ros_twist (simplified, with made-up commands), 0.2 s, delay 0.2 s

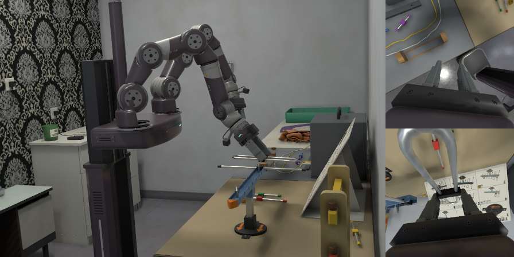R 506 -71 168, 65 -12 -75, 19 98 1, 51. L 340 423 211, 25 -34 -91, -67 -73 9, 40. Base. Camera 685 -1685 535, -26 95 -16, 97 25 -6

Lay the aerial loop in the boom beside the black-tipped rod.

right_twist: {linear: {x: -0.006, y: -0.223, z: 0.081}, angular: {x: 0.03, y: 0.00, z: 0.09}}
right_gripper: {position: 0.041}
left_twist: {linear: {x: 0.000, y: 0.000, z: 0.000}, angular: {x: 0.00, y: 0.00, z: 0.00}}
left_gripper: {position: 0.040}
cmd_vel: {linear: {x: 0.000, y: 0.000}, angular: {z: 0.00}}
